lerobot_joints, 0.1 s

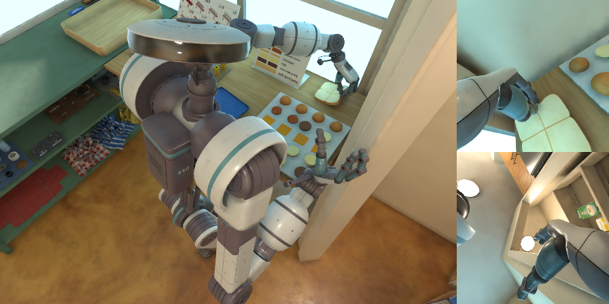R joints -14 13 2 139 32 66 58, 281 -288 1309, 24 34 91, -17 -91 39, 119, tips 21 -14 152, 30 130 154, 6 130 154. L joints 87 19 -93 49 121 -51 -65, 853 11 897, 1 -5 -100, -19 98 -5, 0, tips 23 -53 151, 33 -71 154, 9 -69 153. Torso joints 547. Base. Camera -227 -481 1998, 32 45 -83, 77 -64 -5
{"right_j1.pos": -14.3, "right_j2.pos": 12.8, "right_j3.pos": 2.4, "right_j4.pos": 139.2, "right_j5.pos": 31.7, "right_j6.pos": 66.0, "right_j7.pos": 58.2, "right_grip.pos": 100, "right_thumb_x.pos": 21.4, "right_thumb_y.pos": -13.6, "right_thumb_z.pos": 151.9, "right_index_x.pos": 29.9, "right_index_y.pos": 129.7, "right_index_z.pos": 153.6, "right_middle_x.pos": 5.8, "right_middle_y.pos": 130.3, "right_middle_z.pos": 154.5, "left_j1.pos": 86.5, "left_j2.pos": 18.9, "left_j3.pos": -93.1, "left_j4.pos": 49.3, "left_j5.pos": 121.4, "left_j6.pos": -51.3, "left_j7.pos": -65.0, "left_grip.pos": 0, "left_thumb_x.pos": 22.5, "left_thumb_y.pos": -52.5, "left_thumb_z.pos": 150.9, "left_index_x.pos": 33.3, "left_index_y.pos": -70.7, "left_index_z.pos": 153.8, "left_middle_x.pos": 9.0, "left_middle_y.pos": -69.2, "left_middle_z.pos": 152.6, "t1.pos": 546.6, "forward.pos": 0.0, "left.pos": 0.0, "turn_left.pos": 0.0}

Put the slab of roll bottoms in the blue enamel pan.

{"right_j1.pos": -14.3, "right_j2.pos": 12.7, "right_j3.pos": 2.4, "right_j4.pos": 139.2, "right_j5.pos": 31.7, "right_j6.pos": 66.0, "right_j7.pos": 58.2, "right_grip.pos": 100, "right_thumb_x.pos": 21.2, "right_thumb_y.pos": -13.5, "right_thumb_z.pos": 151.9, "right_index_x.pos": 30.0, "right_index_y.pos": 129.5, "right_index_z.pos": 153.6, "right_middle_x.pos": 5.7, "right_middle_y.pos": 130.2, "right_middle_z.pos": 154.5, "left_j1.pos": 87.7, "left_j2.pos": 20.5, "left_j3.pos": -92.6, "left_j4.pos": 51.8, "left_j5.pos": 120.9, "left_j6.pos": -52.1, "left_j7.pos": -63.4, "left_grip.pos": 0, "left_thumb_x.pos": 23.4, "left_thumb_y.pos": -61.6, "left_thumb_z.pos": 148.0, "left_index_x.pos": 32.3, "left_index_y.pos": -64.9, "left_index_z.pos": 151.7, "left_middle_x.pos": 8.7, "left_middle_y.pos": -65.0, "left_middle_z.pos": 150.7, "t1.pos": 546.7, "forward.pos": -0.1, "left.pos": 0.0, "turn_left.pos": 0.0}
